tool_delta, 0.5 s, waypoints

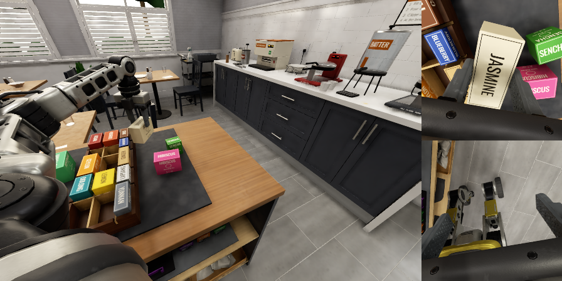R 291 204 13, 0 100 0, 81 0 -58, 110. L -284 295 535, 0 100 1, 99 0 -10, 46. Base. Head 35 35. Camera 470, 0 58 81, 100 0 0

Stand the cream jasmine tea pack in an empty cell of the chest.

R500500500 L314539494500499477497 B500500500
